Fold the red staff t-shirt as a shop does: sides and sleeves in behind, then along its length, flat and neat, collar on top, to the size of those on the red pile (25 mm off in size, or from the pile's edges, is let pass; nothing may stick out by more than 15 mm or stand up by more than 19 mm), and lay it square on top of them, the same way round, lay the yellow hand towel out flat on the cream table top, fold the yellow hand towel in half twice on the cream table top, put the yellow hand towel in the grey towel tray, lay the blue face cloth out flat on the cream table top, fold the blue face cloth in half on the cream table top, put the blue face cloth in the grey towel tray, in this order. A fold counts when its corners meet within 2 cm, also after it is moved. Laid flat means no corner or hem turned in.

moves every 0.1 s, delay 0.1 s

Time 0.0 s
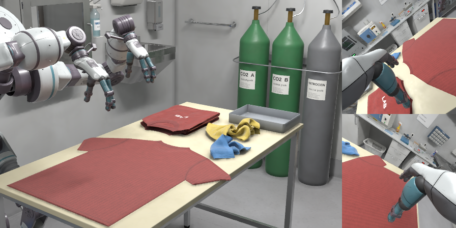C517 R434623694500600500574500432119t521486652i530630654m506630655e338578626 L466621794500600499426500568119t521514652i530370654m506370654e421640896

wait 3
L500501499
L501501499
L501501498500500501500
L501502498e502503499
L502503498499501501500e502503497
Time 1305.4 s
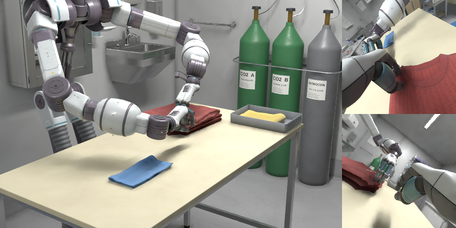C517 R521668758543567560539426555007t521544653i530572655m506572655e387628738 L518673796500600499535501594025t522465653i530419655m506419655e526592929

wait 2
L500501499m499498500
L501501497
L501501497501500500500t499500500
L500501497m500499500
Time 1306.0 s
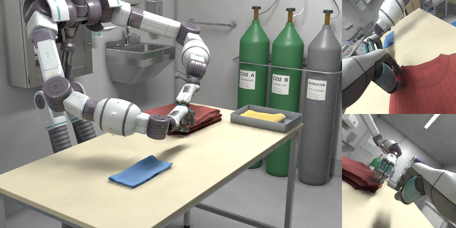C517 R521668758543567560539426555007t521544653i530572655m506572655e387628738 L518673795500600499535501594026t522465653i530419655m505418654e526592928

L500501497
hold
hold
hold
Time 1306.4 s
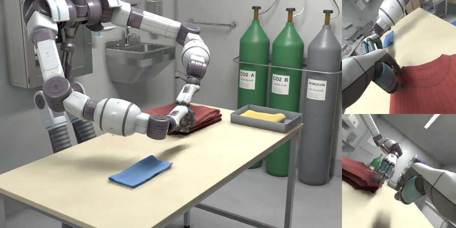C517 R521668758543567560539426555007t521544653i530572655m506572655e387628738 L518673794500600500535500594026t521466653i530419655m505418654e526592927

L500500499
L500498499m501499501
L500497500
L500495500t500500499
L500494500
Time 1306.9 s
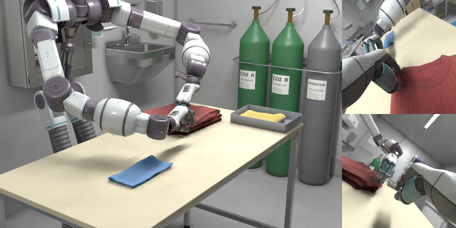C517 R521668758543567560539426555007t521544653i530572655m506572655e387628738 L518672794500600500535500594026t521465653i530419655m506418655e526592927

L501494500m500501500
L501494500t500500501
L501489499t500500501
L502482499
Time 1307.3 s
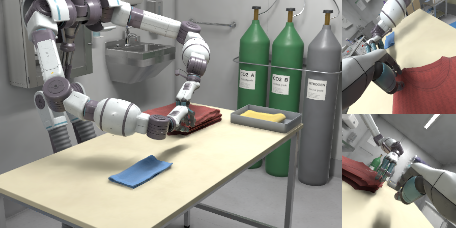C517 R521668758543567560539426555007t521544653i530572655m506572655e387628738 L519668794500600500535500594026t521466653i530419655m506418655e527590927

L504474499
L507469499e504485502
L511465499e504482501
L514463498500500501500e504483500
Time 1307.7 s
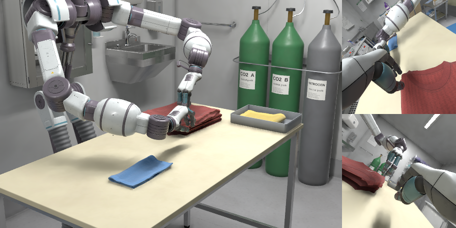C517 R521668758543567560539426555007t521544653i530572655m506572655e387628738 L521657794500600500535500594026t521465653i530419655m506419655e528586928

L517463495e504484497
L518467494
L516470493
L514476493
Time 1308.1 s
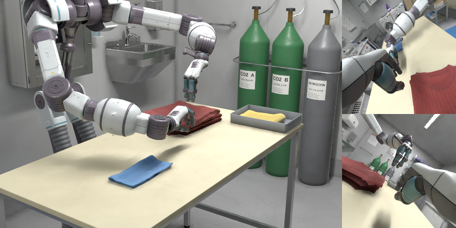C517 R521668758543567560539426555007t521544653i530572655m506572655e387628738 L528642792500600500535501594026t521465653i530419655m506419655e529579927

L508487495
hold
hold
hold
R499495498t500498500i500502500m500502500 L500499500t500501500i500498500m499499500
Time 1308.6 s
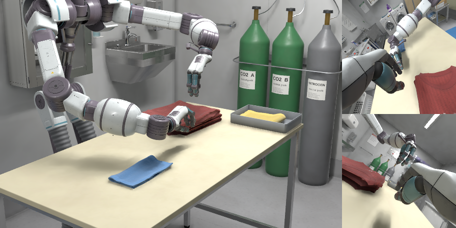C517 R521668758543567560539426555007t521544653i530572655m506572655e387628738 L531637790499600500535500594026t521465653i530419655m506419655e530577925

R497489497t500495500i500505500m500505500 L500498498t500505500i500495500m499495500
R494482494t500492500i500508500m500508500 L500497497t500508500i500492500m500492500
R491479492t500490500i500510500m500510500 L500496496500501499500t500510500i500490500m500490500
R490479490t500489500i500511500m500511500 L500495494t500511500i500489500m500490500
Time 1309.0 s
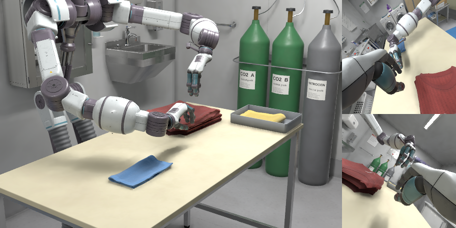C517 R520664757543567560539426555016t521540653i530576655m506577654e385626736 L531636790499600500535500594035t521470654i530414655m506414655e530577924

R489481489t500489500i500511500m500511500e487491489 L500494493500501500500m500492500
R486485486t500489500i500511500m500511500e485491488 L501495493500501500500
R483487485500501500500t500489500i500511500m500510500e482492489 L501495492500501500500
R478489482499501501500t500491500m500507500 L500496491500501500500
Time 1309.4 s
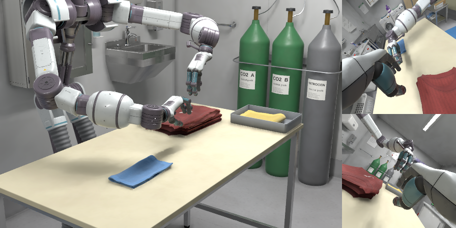C517 R514655752543568560539426555044t521526653i530591655m506591655e379623731 L531634787500600500537500593056t521480654i530404655m506403655e531576921

R473489477499502501500m500504500 L499496490500502500500
R467492475498502502500 L498499489
R464492473498503502500e464488487 L498500487500501500500e501497487
R463491471498503502500e463485487 L497500484500502499500
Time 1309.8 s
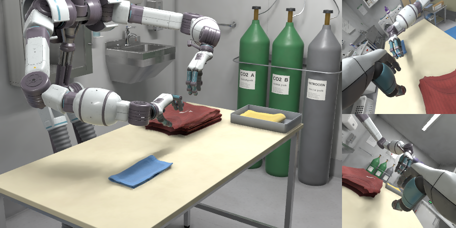C517 R503651742544570557542428556059t521518653i530598655m506598655e367620726 L531632783500600500539500592057t521481653i530403655m506403655e531576917

R462493470498503502500e463485489 L495500482500502499500
R461495471498503502500e463486491 L493502479500502500500
R461494471498504502500e464485493 L493501476500503500500
R462495471498504503500e466484494 L492501473500503500500
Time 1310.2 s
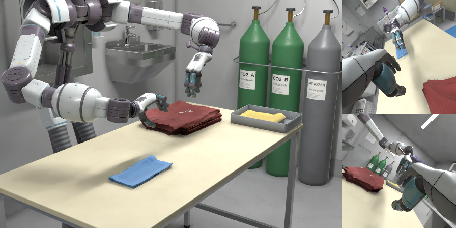C517 R486648729545573552547432556060t521518653i530598655m506598655e350613721 L529633775500600500541500591057t521481653i530403655m506403655e531576909

R463497472498503503500e469485495 L490501471500503500500
R464498474498503502500e471486496 L489503470500503500500
R466497474498503502500e472485497 L489502469500503499500
R466497474498503502500e474485498 L489501469500502499500
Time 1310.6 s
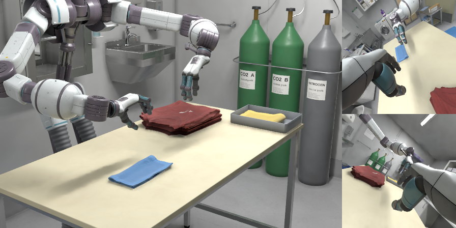C517 R470646717545576547553435555060t521518653i530598655m506598655e336606719 L525633762500600500546500589057t521481653i530403655m506403655e529577895

R465500475498502502500e475486499 L488503469500502500500
R464499474498503502500e475485499 L488502470499503500500
R463499473498503503500e475484500 L487502471
R462498473498503503500e477484500 L487503473500502499500
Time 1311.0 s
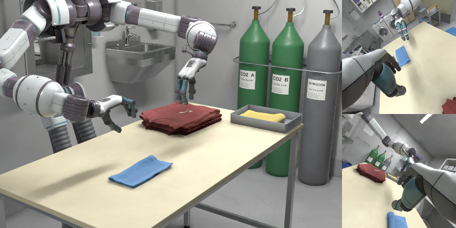C517 R455646706545579542557438555060t521518653i530598655m506598655e324600718 L520634749500600500549500587057t521481653i530403655m506403655e526577881

R462499473498503502500e478484501 L487504475500502500500
R462499472498503502500e480484501 L487506475499502500500
R462499473498504503500e481484501 L487507474
R464499474499503503500e482485502 L486510474500502500500
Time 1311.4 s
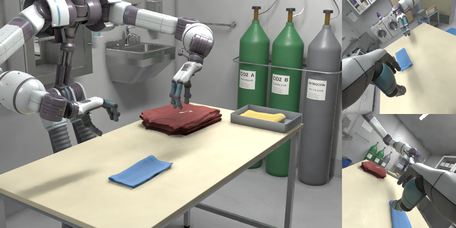C517 R438645693544582538562442553060t521518653i530598655m506598655e314593719 L514636737500600500552500586057t521481653i530403655m506403655e522578869

R464499474498503502500e485486501 L485512473500502500500
R466501476498503502500e486487502 L484516472
R468498477499503502500e487486502 L484514471499501499500
R469500479499503503500 L483516473499502499500
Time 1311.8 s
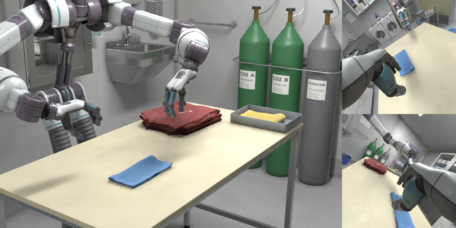C517 R423645682543584533566445552060t521518653i530598655m506598655e307586720 L508641725500600500554500584057t521481653i530403655m506403655e516581857

R472501480499502502500 L483519474499502500500
R476498482498502502500 L485517473
R479500485499502502500 L486518474499501500500
R482500488499502501500 L486518476
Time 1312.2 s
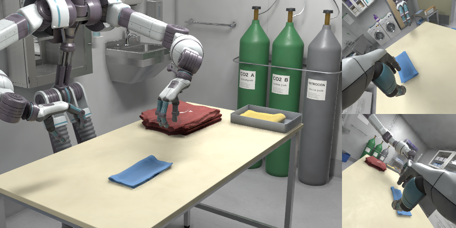C517 R411645673542586530570448550060t521518653i530598655m506598655e303582720 L501649714499600500556501583057t521481653i530403655m506403655e507585844

R486500490 L486517478499501499500
R490499493499501501500 L487516480499502499500e478503477
R494500496 L490514482
L492511485
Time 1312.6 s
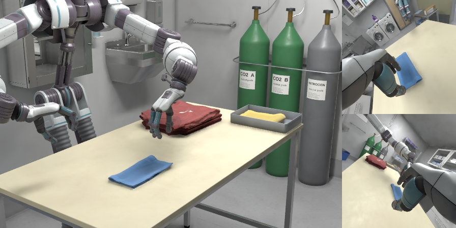C517 R404645668542586528571450549060t521518653i530598655m506598655e301581720 L495656704499600499558501582057t521481653i530403655m506403655e496588833

L493510488500500500500
L495508492
L496505495
L499502498
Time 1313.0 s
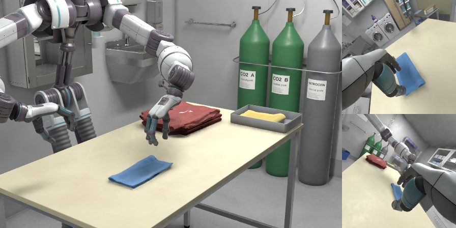C517 R404645668541587528572450549060t521518653i530598655m506598655e301581720 L492661698499600499558501581057t521481653i530403655m506403655e488589826

hold
hold
R500500499
hold
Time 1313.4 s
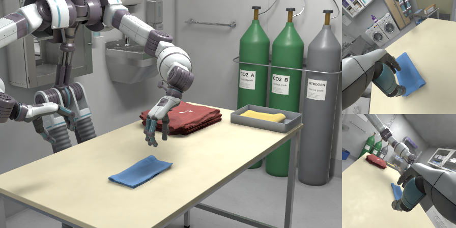C517 R404645668541587528572450549060t521518653i530598655m506598655e301581720 L492661698499600499558501582057t521481653i530403655m506403655e488589825

R500500500
L498502500
L497503501
L496504501
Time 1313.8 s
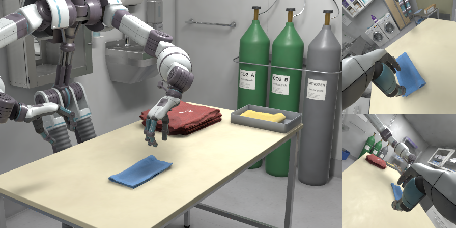C517 R404645668541587528571450549060t521518653i530598655m506598655e301581720 L491661698499600499558501582057t521481653i530403655m506403655e488590826

L496503501
L495504501
L496504501
L496504501
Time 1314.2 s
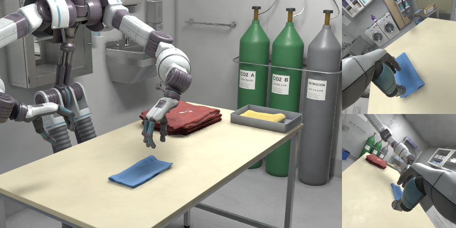C517 R404645668541587528571450549060t521518653i530598655m506598655e301581720 L489663698499600499558501581057t521481653i530403655m506403655e488591827

L496504501
L496504501
L496504501500501500500
L496504501
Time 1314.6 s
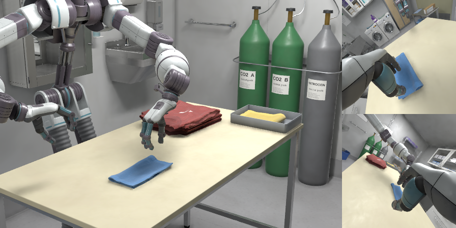C517 R403645668541587528571450549060t521518653i530598655m506598655e301581720 L488665699499600499558501582057t521481653i530403655m506403655e488592827

L496504501
L496504501
L497504501
L497504501
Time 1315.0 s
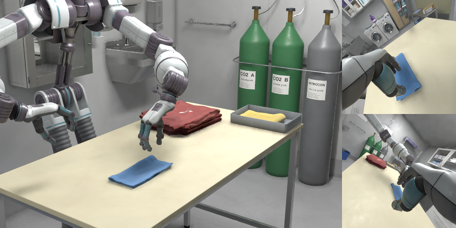C517 R404645668541587528571450549060t521518653i530598655m506598655e301581720 L486666699499600499559501581057t521481653i530403655m506403655e488593827

L496504501
L496504501
L496504501
L496504501
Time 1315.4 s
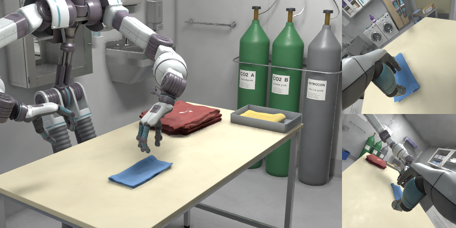C517 R404645668541587528572450549060t521518653i530598655m506598655e301581720 L484668699500600499559501581057t521481653i530403655m506403655e488594828

L496504501
L497504501
L497505500
L497505500
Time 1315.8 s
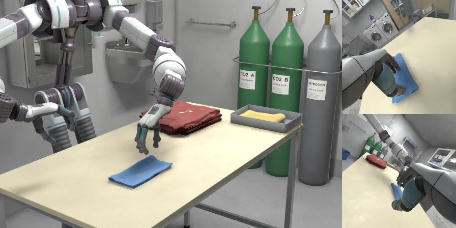C517 R404645668541587528571450549060t521518653i530598655m506598655e301581720 L483670700499600499559501581057t521481653i530403655m506403655e488596829

L497505501
L497505501
L497505501e501500501
L497505500
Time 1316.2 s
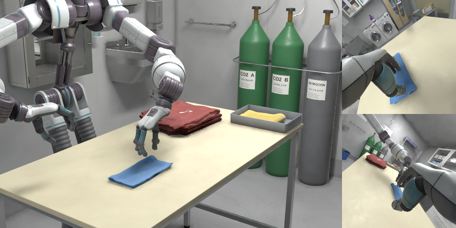C517 R403645668541587528571450549060t521518653i530598655m506598655e301581720 L481672700499600499559501581057t521481653i530403655m506403655e488597829

L499505500
L498506500
L499505500
L498505500
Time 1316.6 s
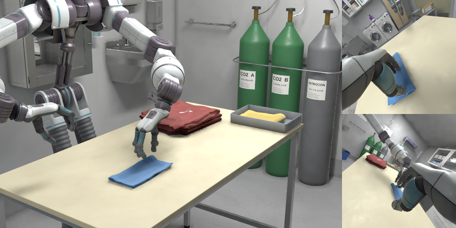C517 R404645668541587528572450549060t521518653i530598655m506598655e301581720 L481675700499600499559501581057t521481653i530403655m506403655e487598829

L499505500
L499506500
L499506500
L498506500
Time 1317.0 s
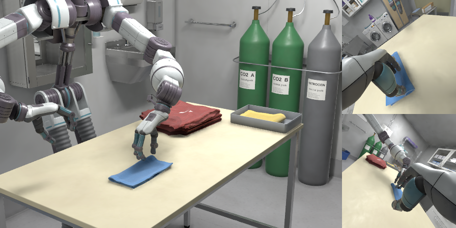C517 R404645668541587528572450549060t521518653i530598655m506598655e301581720 L480677700499600499559501581057t521481653i530403655m506403655e486599828

L499506500
L499506500
L499505500
L499505500
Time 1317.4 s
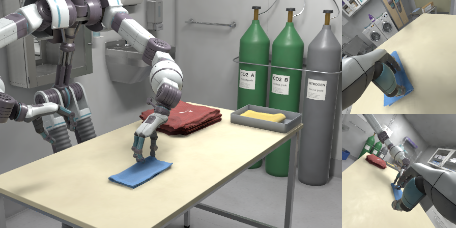C517 R404645668541587528572450549060t521518653i530598655m506598655e301581720 L480680700499600499559501581057t521481653i530403655m506403655e485600828

L499505500
hold
hold
L500500500
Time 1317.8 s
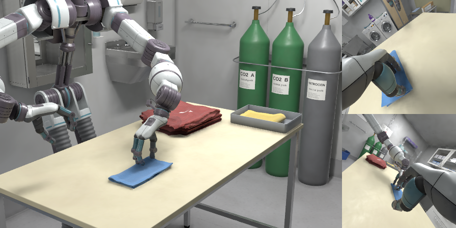C517 R404645668541587528572450549060t521518653i530598655m506598655e301581720 L479682700499600499559501581057t521481653i530403655m506403655e484601828

hold
hold
hold
L499500500499500501500
L498500501
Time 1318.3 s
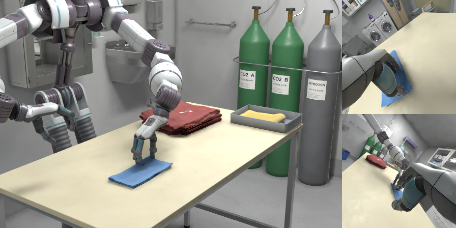C517 R404645668541587528571450549060t521518653i530598655m506598655e301581720 L479682700499600499559501581057t521481653i530403655m506403655e484601828

L498500503
L497499503
L497500503
L497501502
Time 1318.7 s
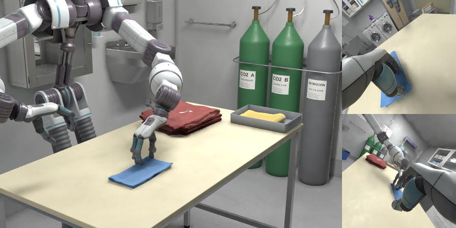C517 R404645668541587528571450549060t521518653i530598655m506598655e301581720 L478681701499600498559503581057t521481653i530403655m506403655e486602829

L498501502
L497500501
hold
hold
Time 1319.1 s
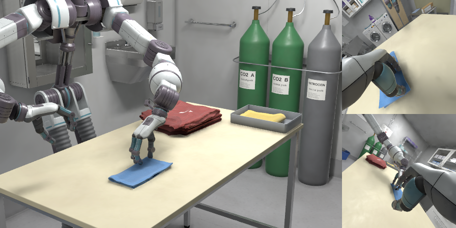C517 R404645668541587528571450549060t521518653i530598655m506598655e301581720 L477682702499600498559502581057t521481653i530403655m506403655e487602831

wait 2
L500502500501499500500
L499503501
L498502502
L498500502
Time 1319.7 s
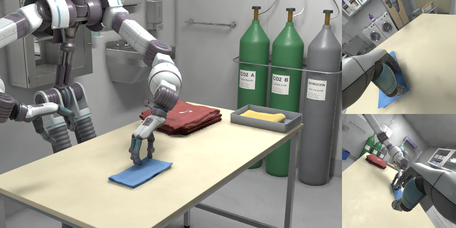C517 R404645668541587528572450549060t521518653i530598655m506598655e301581720 L476682702499600499558502582057t521481653i530403655m506403655e486603831

L498500502
L497500502e503497501
L497500502
L498499501
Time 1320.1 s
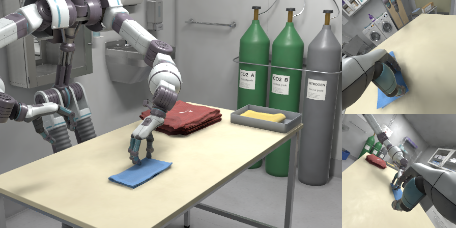C517 R404645668541587528571450549060t521518653i530598655m506598655e301581720 L475682703499600499558502582057t521481653i530403655m506403655e487602831

L499501501
hold
hold
L500495500
L500490500
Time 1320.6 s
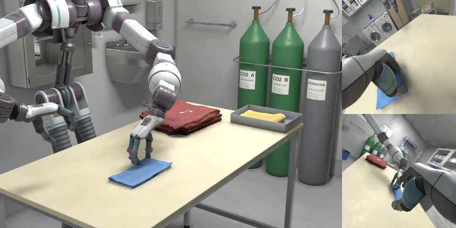C517 R404645668541587528571450549060t521518653i530598655m506598655e301581720 L475682703499600499558502582057t521481653i530403655m506403655e488602832

L501486500500501499500
L502487499
L504492497500500500500
L507497495
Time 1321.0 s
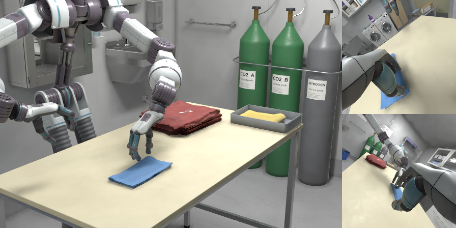C517 R404645668541587528571450549060t521518653i530598655m506598655e301581720 L475677703500600499559501581057t521481653i530403655m506403655e490600832

L511499492
L514499490
L515499489
L514500490
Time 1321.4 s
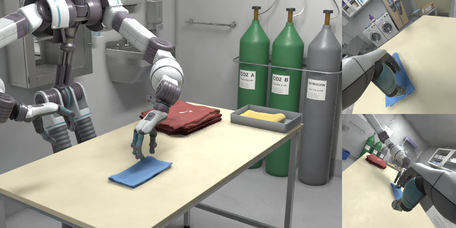C517 R404645668541587528572450549060t521518653i530598655m506598655e301581720 L480676700499600499558502581057t521481653i530403655m506403655e486599828

L512501490
L511504492
L510508493
L509510493
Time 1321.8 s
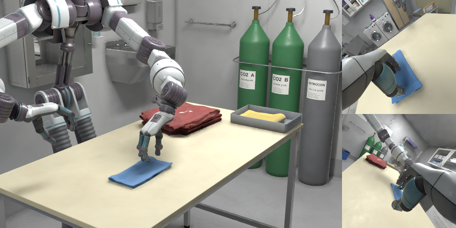C517 R404645668541587528572450549060t521518653i530598655m506598655e301581720 L485677696499600499558502581057t521481653i530403655m506403655e478597821

L505507495
L502504498e471489480
Le480492487
hold
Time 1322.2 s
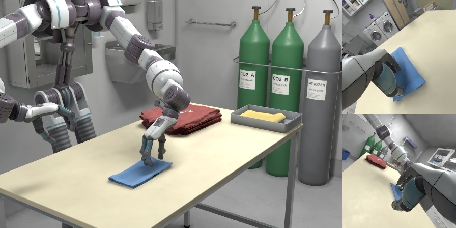C517 R403645668541587528572450549060t521518653i530598655m506598655e301581720 L488680694499600499558502581057t521481653i530403655m506403655e464593811

hold
hold
hold
hold
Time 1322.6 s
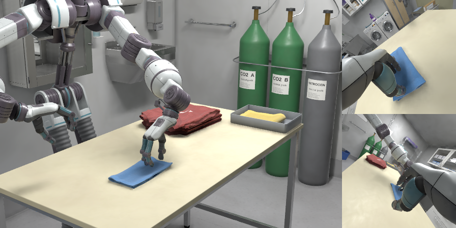C517 R404645668541587528572450549060t521518653i530598655m506598655e301581721 L488680694499600499558502581057t521481653i530403655m506403655e462592810

hold
hold
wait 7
L500501500
L500502500
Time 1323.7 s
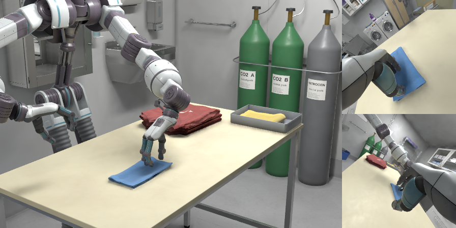C517 R404645668541587528571450549060t521518653i530598655m506598655e301581720 L488680694499600499558501581057t521481653i530403655m506403655e462592810

L500502500
L500502500
L500502500
L500503500
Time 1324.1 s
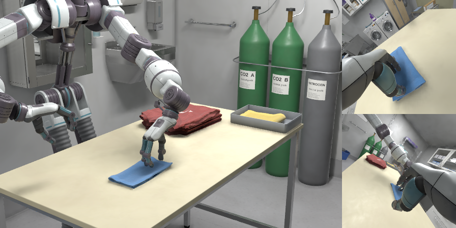C517 R404645668541587528571450549060t521518653i530598655m506598655e301581720 L488681694499600499558501581057t521481653i530403655m506403655e462593810

L500503500500500500500
hold
hold
hold
